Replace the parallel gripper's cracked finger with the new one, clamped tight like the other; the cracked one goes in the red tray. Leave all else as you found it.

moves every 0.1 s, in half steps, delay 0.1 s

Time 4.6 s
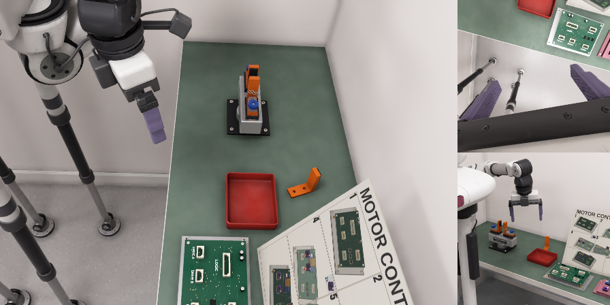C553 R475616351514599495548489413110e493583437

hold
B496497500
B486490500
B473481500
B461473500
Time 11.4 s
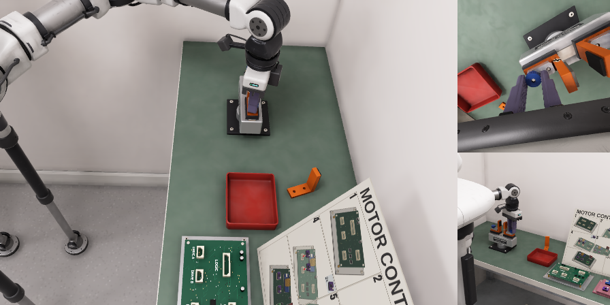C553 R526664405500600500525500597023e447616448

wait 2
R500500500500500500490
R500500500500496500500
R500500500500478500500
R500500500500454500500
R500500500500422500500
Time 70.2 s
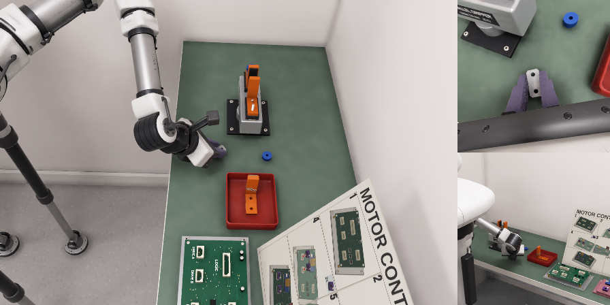C553 R508690391556573539557500418019e448608446

R501428506497480503500
R504410511495460505500e501460487
R512400518495442505500e515456472
R518402525495432505500
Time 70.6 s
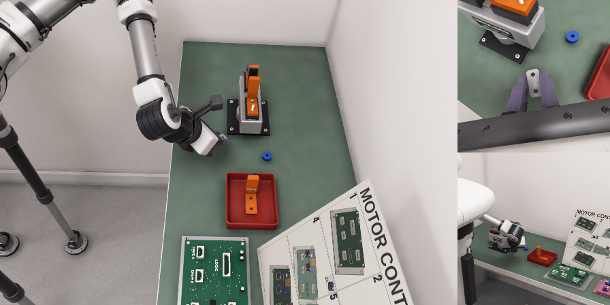C553 R508677392550575544567499426019e446602445

R525408531498428502500
R533414538502426502500
R546426545508430498500
R558442551510436498500
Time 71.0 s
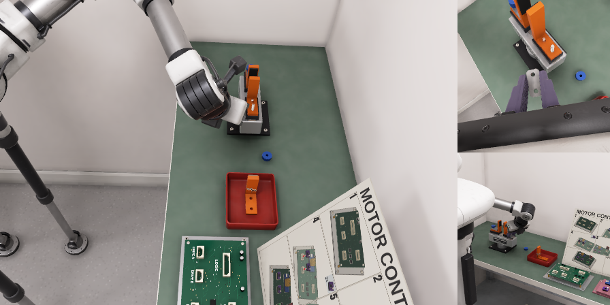C553 R513659399522577560594500466019e451596438

R558474551510454498500
R550502543506472499500e526502470
R532526528503488497500e514494479
R517534513e508496488
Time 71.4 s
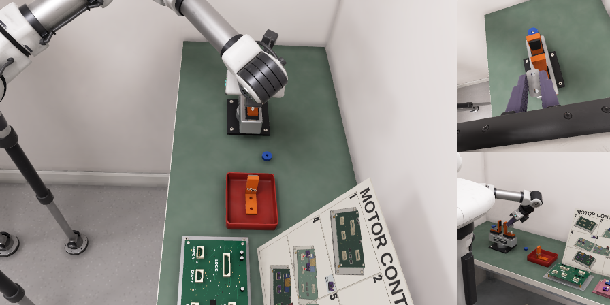C553 R523652408500574568600501500019e458595430

R505536503
R500528502
R500518500
hold
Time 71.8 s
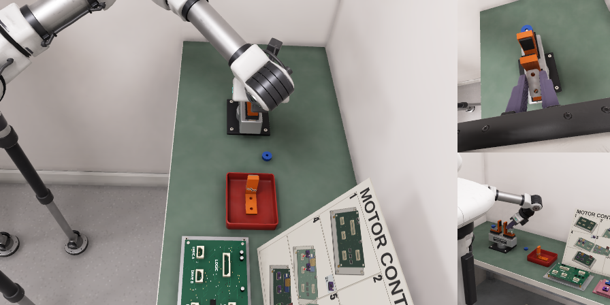C553 R526658410499573568600499502019e460596428

hold
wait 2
R500502502
R498504502
R498508502
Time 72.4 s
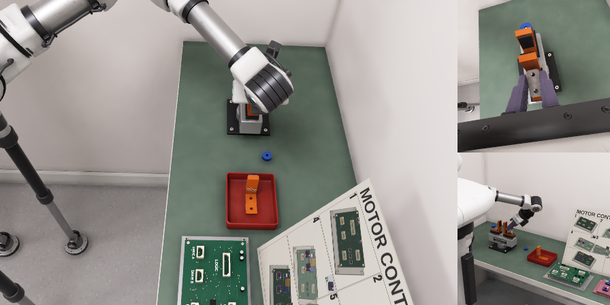C553 R526659410500573568600499501019e460596428

R500510500
R500512500
R500514500
R500514500
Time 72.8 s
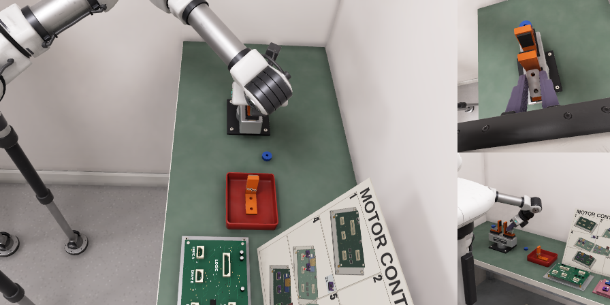C553 R526661410500573568600499501019e460597429

R500512500
R500512500
R500512500
R500512500
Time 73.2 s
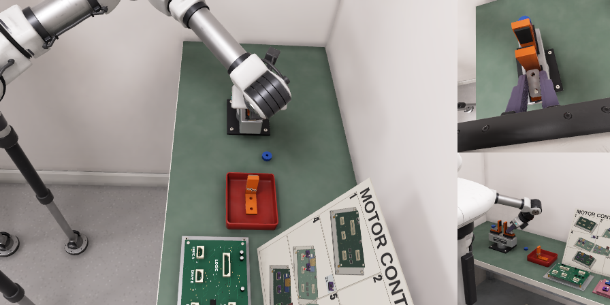C553 R526664410500573568600499501019e460598429

R500510500
hold
hold
R500500500
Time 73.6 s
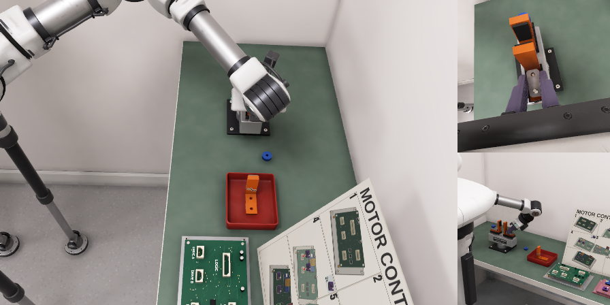C553 R526665410500573568600499501019e461599429

hold
hold
hold
R500500500500500500513
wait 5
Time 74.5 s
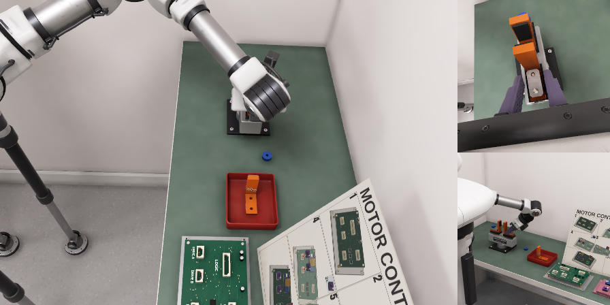C553 R526665410500573568600499501032e461599429

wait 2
R500482500
R502464498
R511452483490500500500
R519456465478502501503
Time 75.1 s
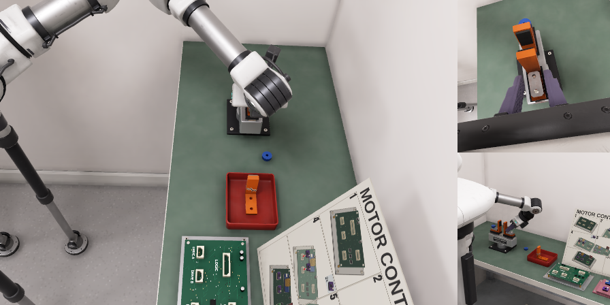C553 R526661409500574568600499501032e460597429

R530480447463500500500
R535508435455500499506
R534538438449500499500
R528552447449500499500
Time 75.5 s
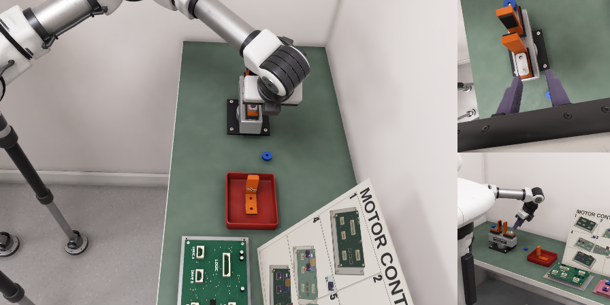C553 R532658398500589546600500501038e461598428

R519564457449498499500
R515570464449498499500
R511578473454500497500
R508576480463500498500
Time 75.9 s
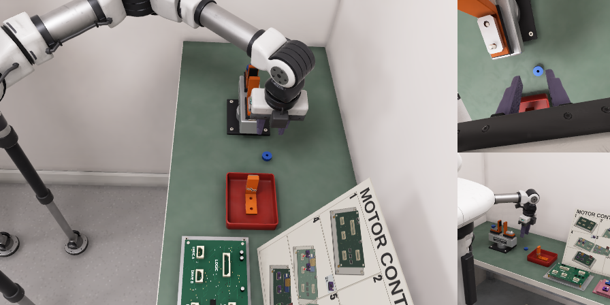C553 R535669391499598517600500502038e461610433

R504564489479500498500
R501544496492500500500
R500522500
hold
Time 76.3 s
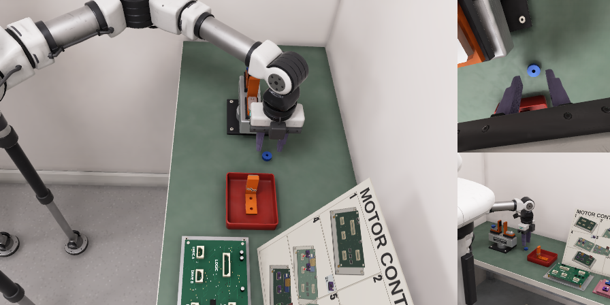C553 R536682388500600500600500502038e460621436

hold
hold
R500516500
R500534500
R500542500
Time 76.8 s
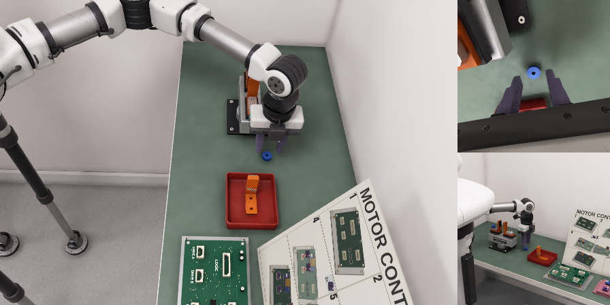C553 R536683388500600500600500502038e460621436

R500534500
R500520500
hold
R500500500
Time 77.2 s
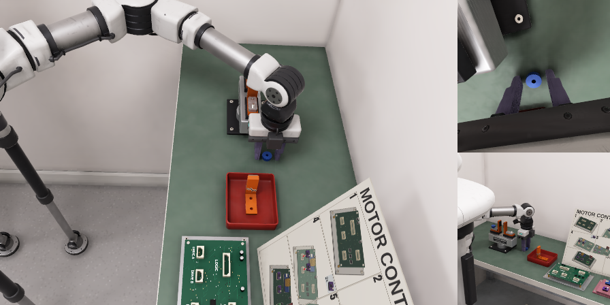C553 R536691388500600500600500502038e460625436

R500500500500500500478
R500500500
hold
hold
hold
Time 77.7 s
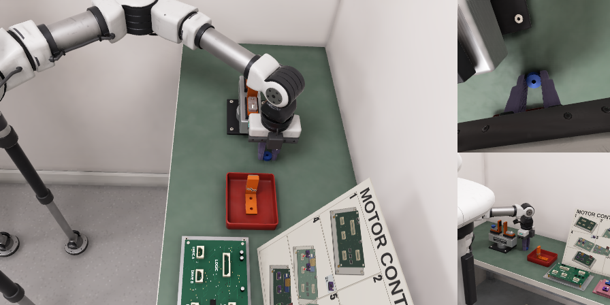C553 R536691388500600500600500502021e460625436

hold
R500500500500500500493
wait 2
R500478500500500500504
R498454500
R497420505
R494400509500496500500
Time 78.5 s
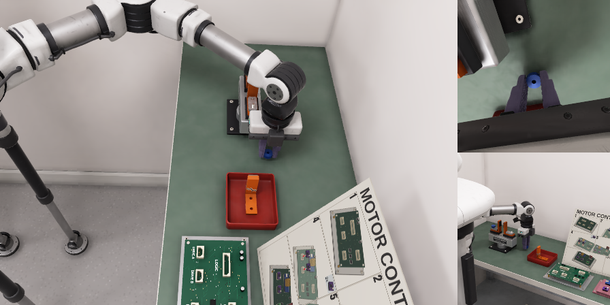C553 R536686388500600500600500502021e460623437

R488386519500476500500e482448512
R480388529500452500500
R473396545500434500500
R467410554500428502500
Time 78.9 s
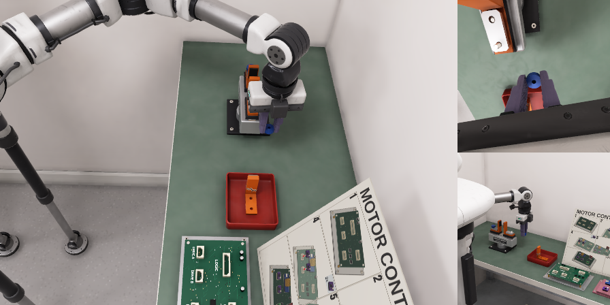C553 R534665392501600500598499518021e456613439

R463446557500440502500
R466480552500460502500
R477516538500480500500
R488532521
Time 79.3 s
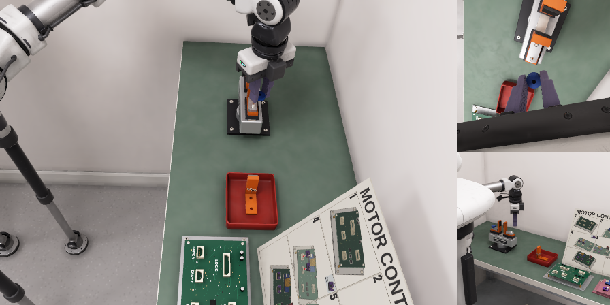C553 R527653402500600500583500555021e448605445

R495538507
R498530500
R500518498
hold
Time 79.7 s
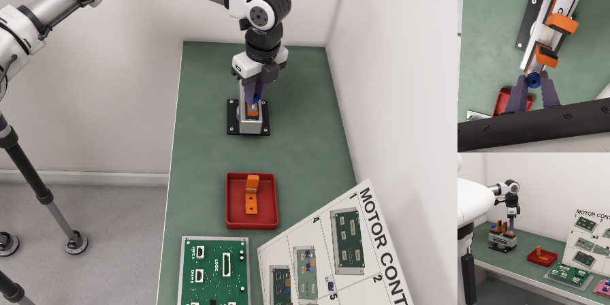C553 R526659405500600500582500558021e446608448

hold
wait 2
R500502502
R500506502
R500510502
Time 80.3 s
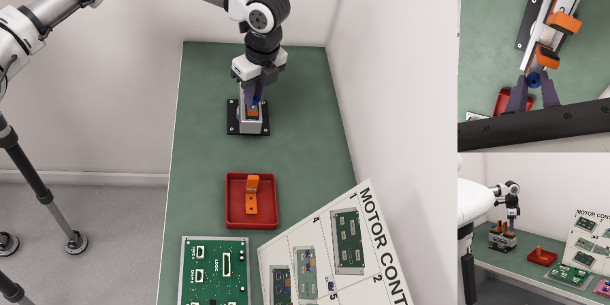C553 R525660405500600500582500558021e446608448

R500512500
R500512500
R500514500
R500512500
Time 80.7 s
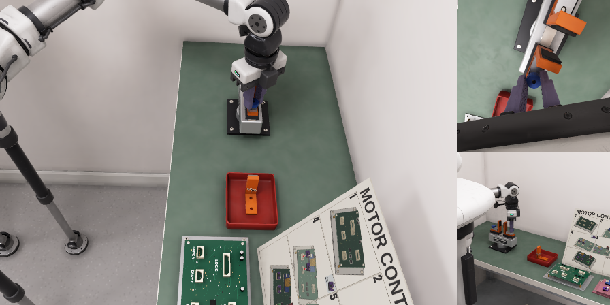C553 R525663405500600500582500558021e446609448

R500500500
hold
hold
hold
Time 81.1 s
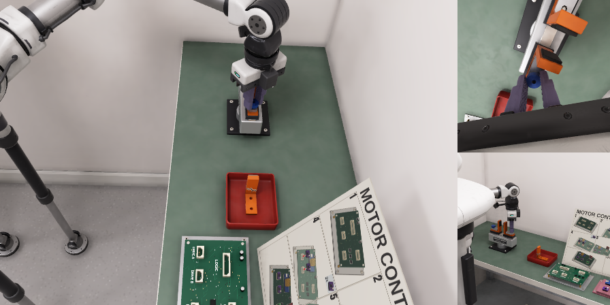C553 R525663405500600500582499558021e446609448

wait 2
R500500502500522500490
R500500502500548500500
R500500502500580500500
R500500500500604500500
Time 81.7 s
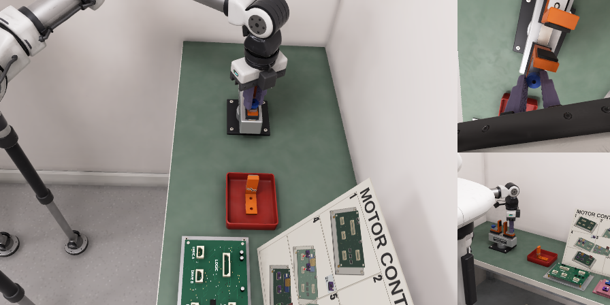C553 R526663405500600500589499545021e446610448

R500500500500618502500
R500500500500620502500
R498500500498620500500
R498500500498620502500
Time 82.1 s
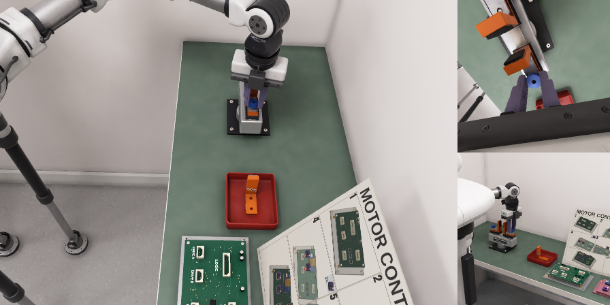C553 R526663405500600500596500471020e446612448

R498500500500620502500
R498500500500620500500
R498500500500620502500
R497500503500620502500e500516502
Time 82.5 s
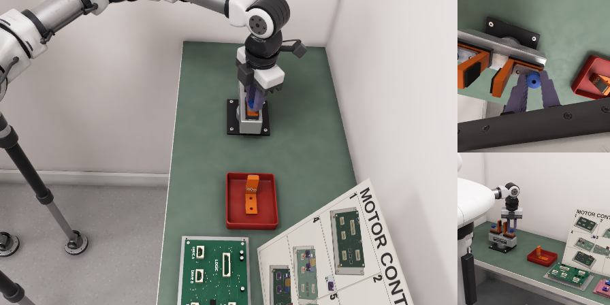C553 R526663405501600500552500415020e446614448

R497500503498620502500
R497500503498620502500
R497500503500620502500
R497500503500620502500
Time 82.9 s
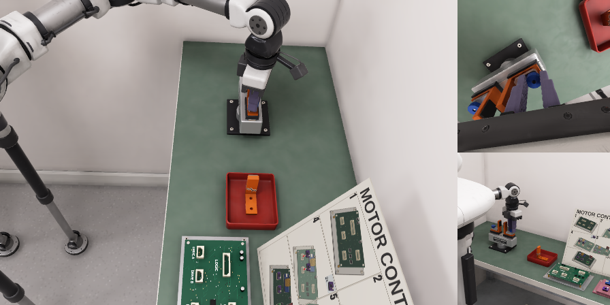C553 R526663405500600500472500404020e447616448

R497500503500620502500
R497500505500620502500
R497500505500620502500
R499500504500620502500
